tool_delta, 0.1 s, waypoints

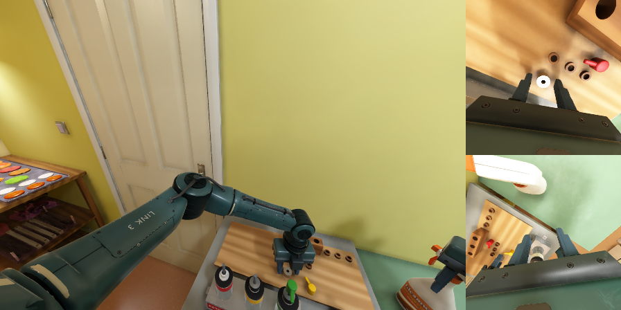R 458 397 158, 0 100 0, 49 0 -87, 51. L 181 554 304, 0 100 1, 100 0 -5, 45. Base. Camera 587, 0 42 91, 100 0 0

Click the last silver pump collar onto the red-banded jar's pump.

R485446520499500565502 L499500509500500500468 B500500500
